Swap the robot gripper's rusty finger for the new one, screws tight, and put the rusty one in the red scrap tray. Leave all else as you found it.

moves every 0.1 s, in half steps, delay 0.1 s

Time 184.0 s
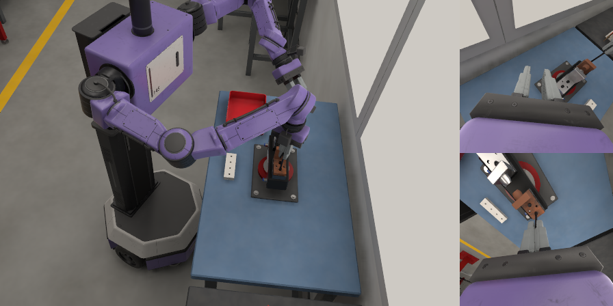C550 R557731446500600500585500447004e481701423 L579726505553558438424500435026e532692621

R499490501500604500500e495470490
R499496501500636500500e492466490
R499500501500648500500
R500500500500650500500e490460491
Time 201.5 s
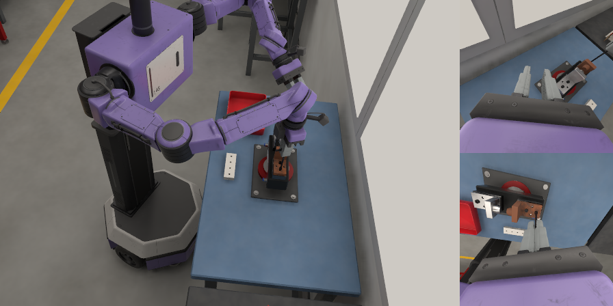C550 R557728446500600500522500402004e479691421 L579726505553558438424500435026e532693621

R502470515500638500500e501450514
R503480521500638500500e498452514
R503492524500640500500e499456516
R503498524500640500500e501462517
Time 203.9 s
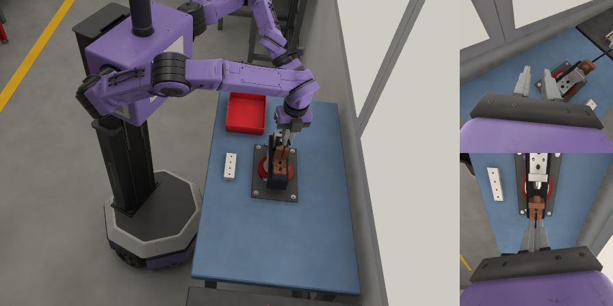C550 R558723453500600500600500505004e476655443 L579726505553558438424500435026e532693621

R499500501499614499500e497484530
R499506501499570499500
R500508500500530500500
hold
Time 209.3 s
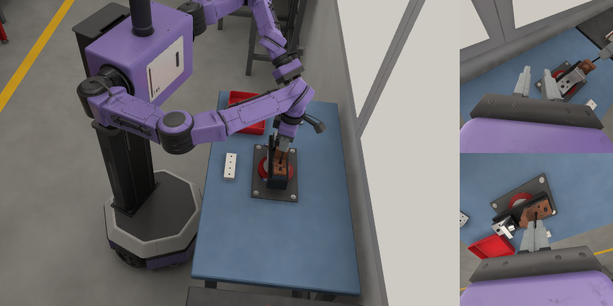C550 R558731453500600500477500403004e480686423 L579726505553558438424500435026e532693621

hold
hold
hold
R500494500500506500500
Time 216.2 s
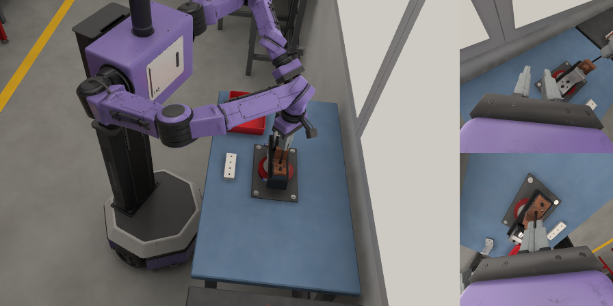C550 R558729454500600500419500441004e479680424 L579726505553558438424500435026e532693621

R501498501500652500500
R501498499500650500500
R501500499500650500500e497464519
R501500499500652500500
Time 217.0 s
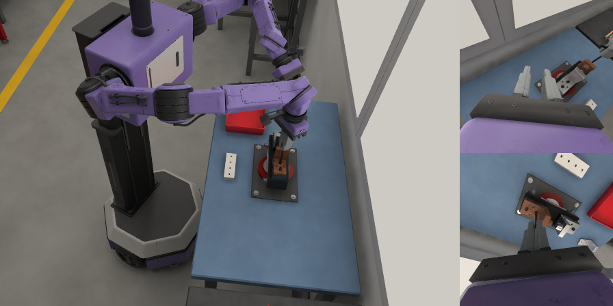C550 R558730454500600500459500591004e478667431 L579726505553558438424500435026e532693621

R500498500500650500500e494468530
R500498497500652500500
R499500499500652500500
R500500497500652500500e495472533
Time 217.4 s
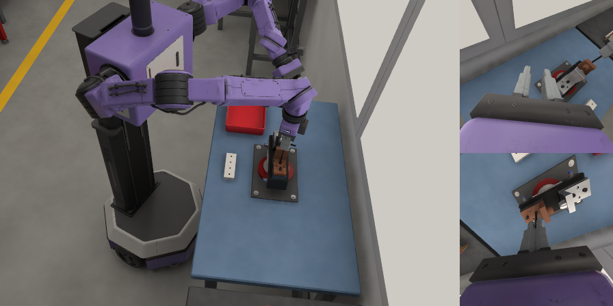C550 R558730453500600500545500589004e478661436 L579726505553558438424500435026e532693621

R499500499500652500500
R499498499500650500500
R497500500500650500500e496476540
R497500500499650499500
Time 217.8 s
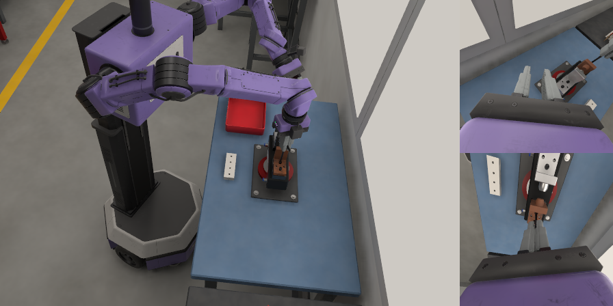C550 R558730453500600500598500521004e477656443 L579726505553558438424500435026e532693621

R497500500499644499500
R499504499499602499500
R499510499500546500500
R500510500500468500500e502510483
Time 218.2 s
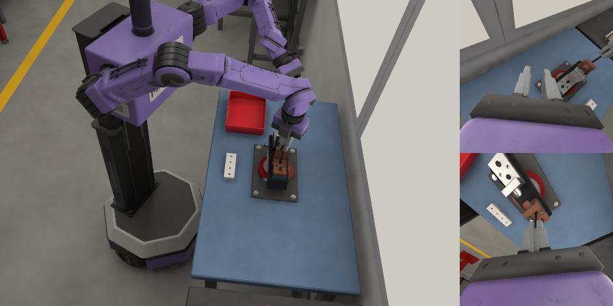C550 R558730453500600500582500443004e477653450 L579726505553558438424500435026e532693621

R501508499500406500500e502516464
R501502499500366500500e502520453
R501502499501352501500
R501502499501346501500
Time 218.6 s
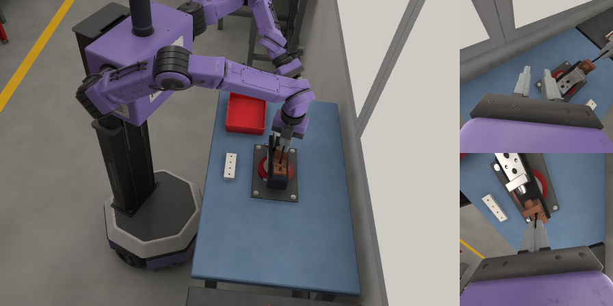C550 R558731453500600499597499476004e477655446 L579726505553558438424500435026e532693621

R501502499501346501500
R501502501500346500500e503532457
R501502501500346500500
R501502501501346501500
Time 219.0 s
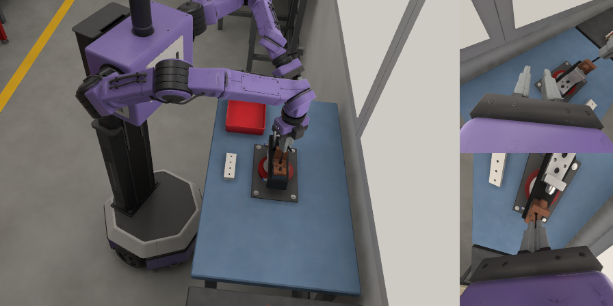C550 R558731453500600500580500560004e477659439 L579726505553558438424500435026e532693621

R500502500501344501500e504536463
R499502501501344501500
R499502501500344500500e504538466
R499502501500346500500
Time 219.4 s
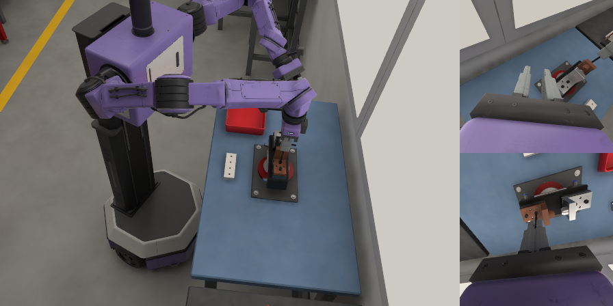C550 R559731453500600500502500600004e478664433 L579726505553558438424500435026e532693621

R497502500500346500500
R497502500501346501500e504542474
R497502500501346501500
R497502500500346500500e504544477
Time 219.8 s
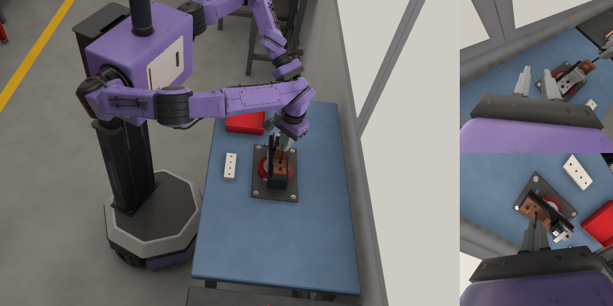C550 R558731454500600500423500564004e478670429 L579726505553558438424500435026e532693621

R499502499500346500500
R499502499500344500500e503546481
R497502497500344500500
R497502497501346501500
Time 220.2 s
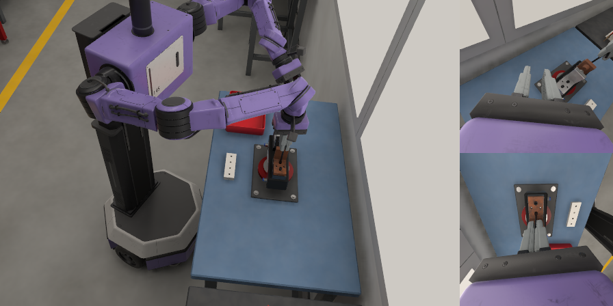C550 R558731454500600499402500480004e479677426 L579726505553558438424500435026e532693621

R498502496501346501500e502542489
R500502497501346501500
R500502497500354500500e505546494
R499502499500396500500
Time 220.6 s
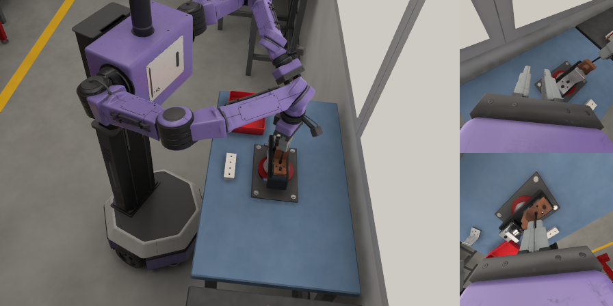C550 R558731454500600500455500411004e480684424 L579726505553558438424500435026e532693621

R499502499500442500500
hold
hold
hold
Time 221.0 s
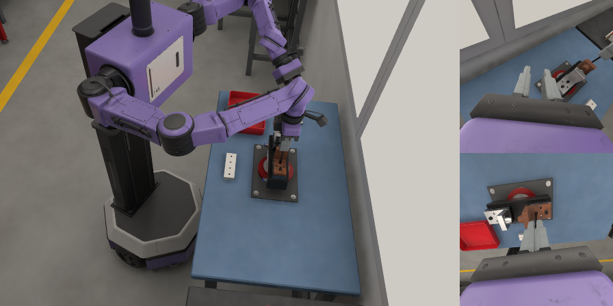C550 R558731453500600499499499400004e480687423 L579726505553558438424500435026e532693621

hold
R499494499500506500500
R499488499500520500500
R500486500500560500500
R500490500500604500500e496468504
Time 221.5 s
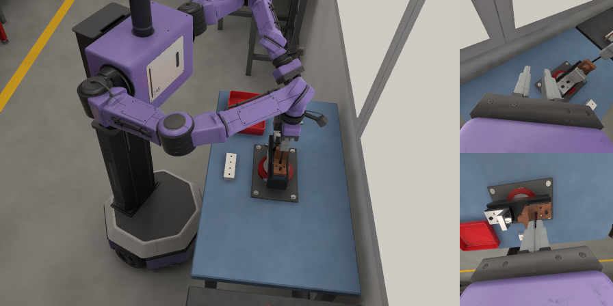C550 R558730453500600500496500400004e480687423 L579726505553558438424500435026e532693621

R500496503500634500500e499468507
R500500503500646500500
R501500501500650500500
R501498501500652500500e494456513
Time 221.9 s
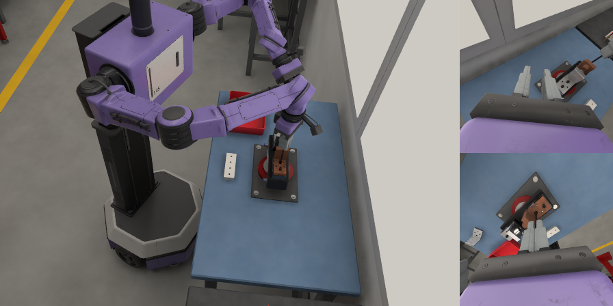C550 R558729454500600499434500424004e480681424 L579726505553558438424500435026e532693621

R501498501500652500500
R500500500500652500500e495466514
R501500499500652500500
R501500499500652500500
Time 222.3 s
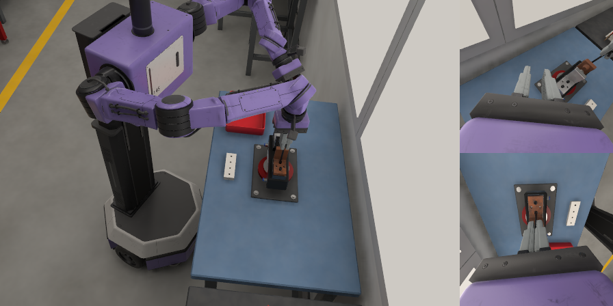C550 R558729454500600500400500504004e479674427 L579726505553558438424500435026e532693621

R501498499500650500500e495464520
R501498499500650500500
R501498499500650500500
R503500497500652500500e496468526
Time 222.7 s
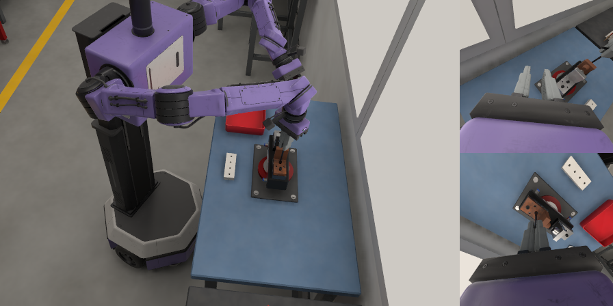C550 R558729454500600500440500580004e478668430 L579726505553558438424500435026e532693621

R500500497500652500500
R500500497500652500500
R499500499500650500500e494470530
R499500499500650500500
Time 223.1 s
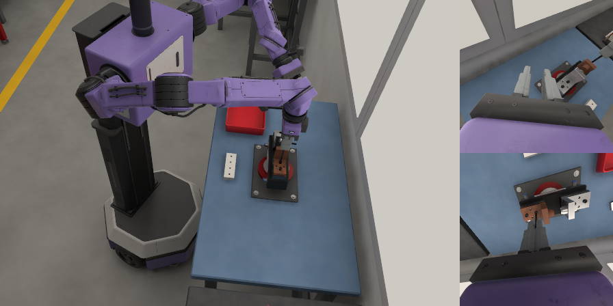C550 R559729453500600500524500597004e478662435 L579726505553558438424500435026e532693621

R499500499500650500500
R498500496500652500500e496472537
R499498499500652500500
R497498500500652500500e496476537
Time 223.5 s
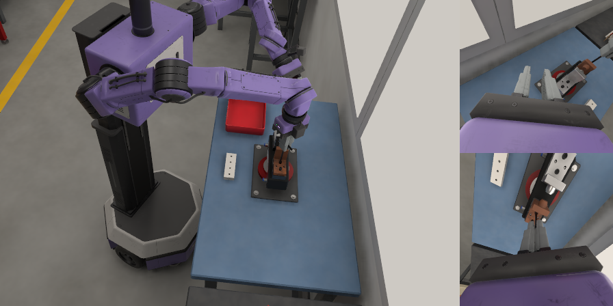C550 R558730453500600500591500542004e477657441 L579726505553558438424500435026e532693621

R497500500500650500500
R497500500499642499500
R500506500499602499500
R500510500500546500500
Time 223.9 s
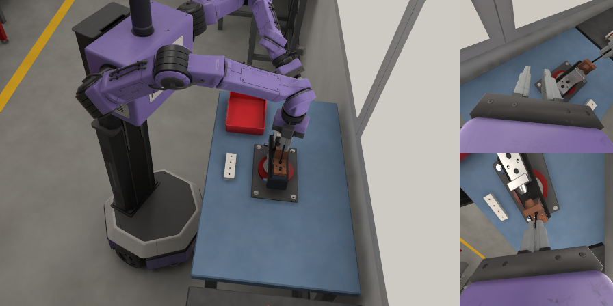C550 R558730453500600500590500457004e477653448 L579726505553558438424500435026e532693621

R500510500500468500500e502508486
R501506499500406500500e501514466
R501502499500366500500
R501502499501352501500
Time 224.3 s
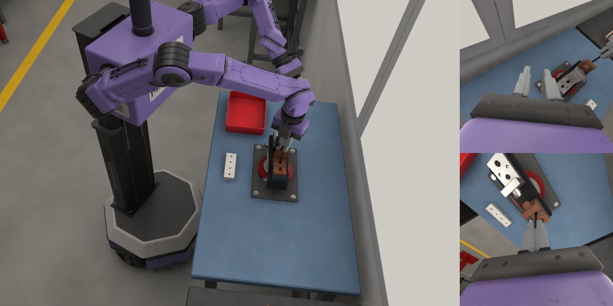C550 R558731453500600500590499457004e477654448 L579726505553558438424500435026e532693621

R501502499501348501500e502526453
R500502500500346500500
R501502501500346500500
R501502501501346501500e502534459
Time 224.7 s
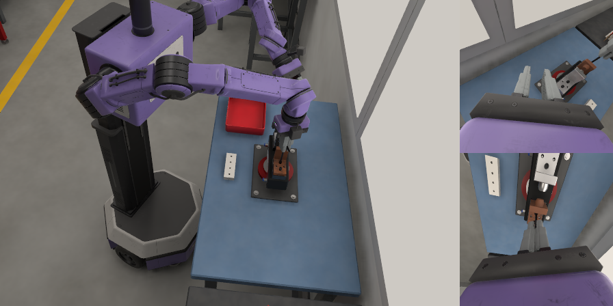C550 R558731453500600500591500541004e477657441 L579726505553558438424500435026e532693621

R501502501501346501500
R500502500501346501500
R499502501501346501500e504540463
R499502501500346500500
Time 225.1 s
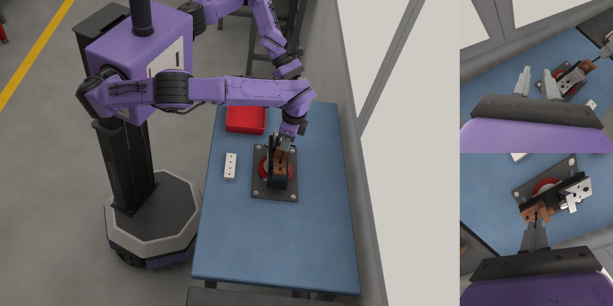C550 R559731453500600500525500597004e478662435 L579726505553558438424500435026e532693621

R499502501500344500500
R497502500500346500500e504540471
R497502500500346500500
R497502500500346500500
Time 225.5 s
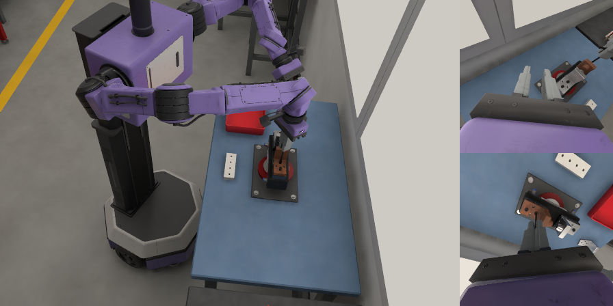C550 R558731454500600500439500579004e478668430 L579726505553558438424500435026e532693621

R497502500501346501500e506544478
R499502499500346500500
R499502499500346500500
R497502497500346500500e503540484
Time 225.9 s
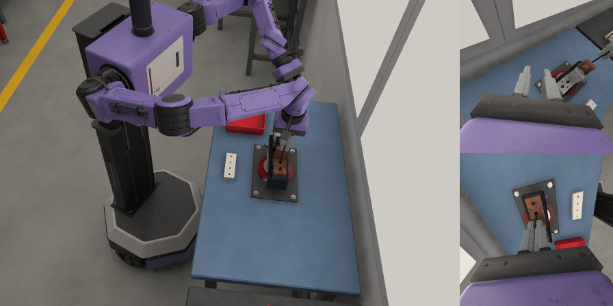C550 R558731454500600500400500502004e479675426 L579726505553558438424500435026e532693621

R497502497500346500500
R497502497500346500500e506548487
R500502497501344501500
R500502497501354501500
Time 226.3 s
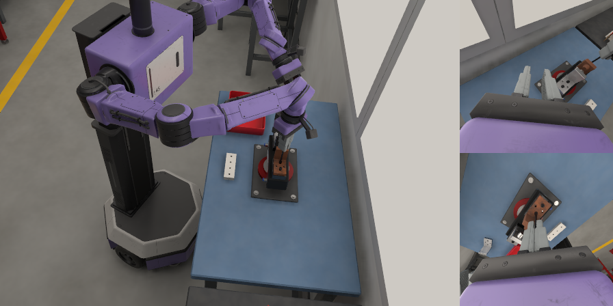C550 R558730454500600499436500423004e479681424 L579726505553558438424500435026e532693621

R500502497501396501500
R499502499500444500500
hold
hold
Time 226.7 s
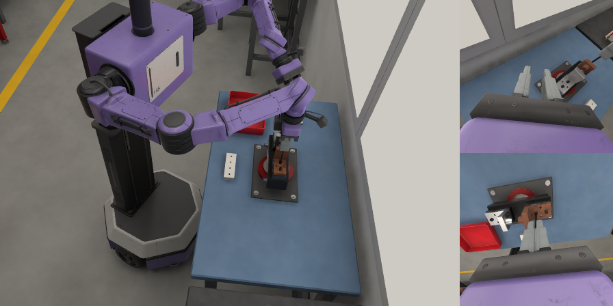C550 R558730453500600500497500400004e480686423 L579726505553558438424500435026e532693621

hold
hold
R499494499500506500500e500502500
R500488500500518500500e499494501
R500486500500560500500e499482504
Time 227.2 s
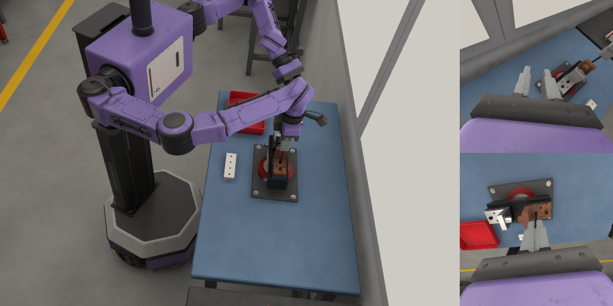C550 R558730453500600500498500400004e480686423 L579726505553558438424500435026e532693621

R499490501500602500500e496466504
R499496501500634500500e499464507
R500500503500648500500
R501500501500650500500
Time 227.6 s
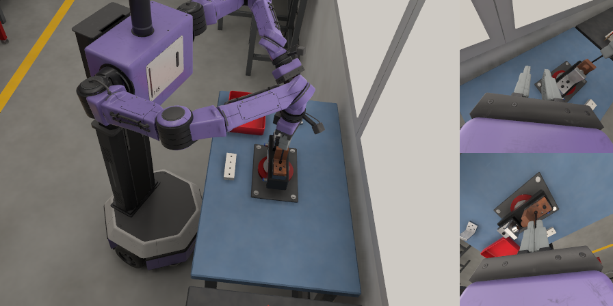C550 R558729454500600500443500418004e479682424 L579726505553557438424500435026e532693621

R501500501500652500500e496462513
R501498501500652500500
R501500501500652500500
R501500499500652500500e497464519
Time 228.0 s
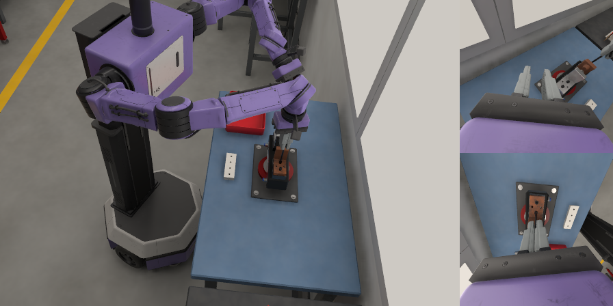C550 R558729454500600499400500493004e479676426 L579726505553558438424500435026e532693621

R501500499500650500500
R501498499501650499500
R503498497500652500500e496466523
R501498499500652500500
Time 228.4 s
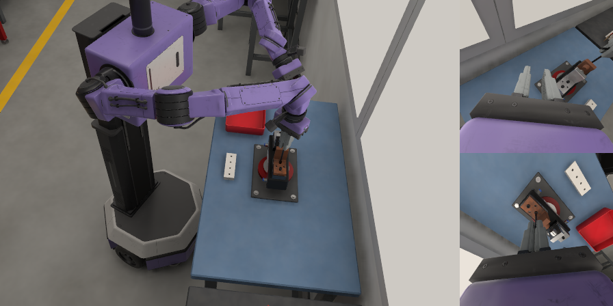C550 R558729454500600500431500573004e478669429 L579726505553558438424500435026e532693621

R501500499500652500500
R500500497500650500500e497468527
R500500497500650500500
R499500499500650500500
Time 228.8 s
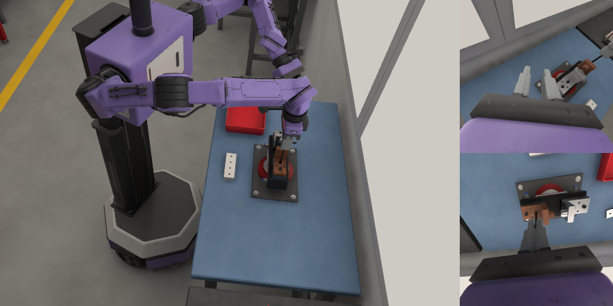C550 R559729453500600500513500599004e478663434 L579726505553558438424500435026e532693621

R499500499501652499500e495470533
R499500499501652499500
R497500497500652500500
R497498497500650500500e498476538
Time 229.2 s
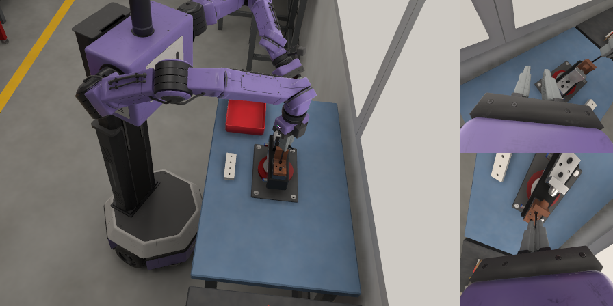C550 R558729453500600500585500552004e477658440 L579726505553558438424500435026e532693621

R499498499500650500500
R499498499500650500500
R497500500500644500500e501484541
R497506500500602500500
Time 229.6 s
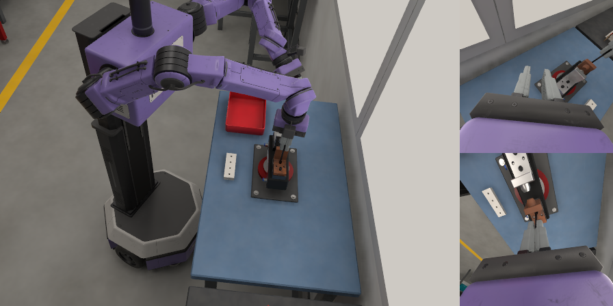C550 R558729453500600500594500467004e477654447 L579726505553558438424500435026e532693621

R500510500499546499500
R500510500500468500500
R501506499500406500500
R501502499500366500500e501516457
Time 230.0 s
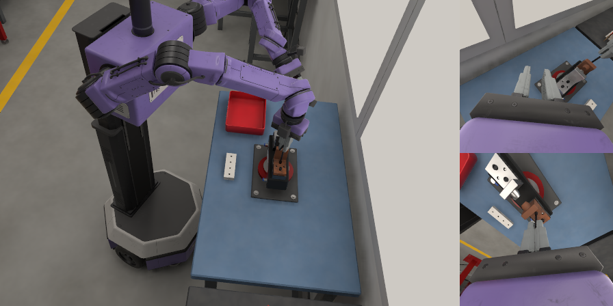C550 R558730453500600500586500449004e477653450 L579726505553558438424500435026e532693621

R501502499500352500500
R501502499500348500500
R500502500501348501500e503528455
R501502501501348501500
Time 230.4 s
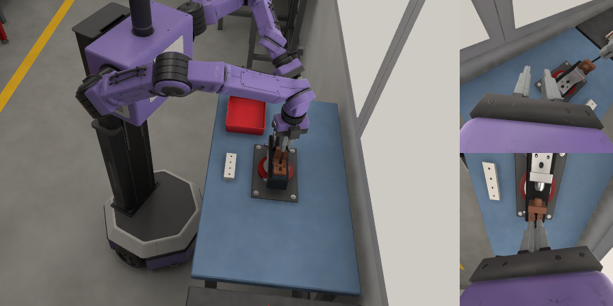C550 R558730453501600500595500531005e477656443 L579726505553558438424500435026e532693621

R501502501501346501500
R501502501501346501500e504534463
R500502503500346500500
R499502501500348500500e504538463
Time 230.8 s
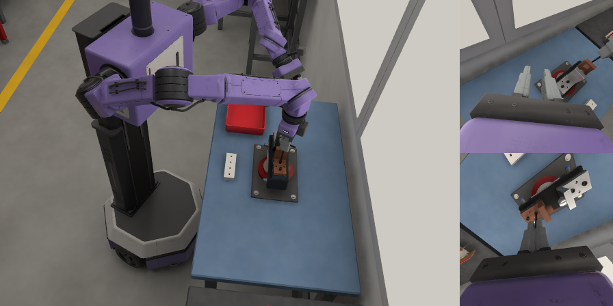C550 R559730453500600500535500594004e478661437 L579726505553558438424500435026e532693621

R499502501500348500500
R499502501501348501500
R497502500501346501500e504538471
R497502500500346500500
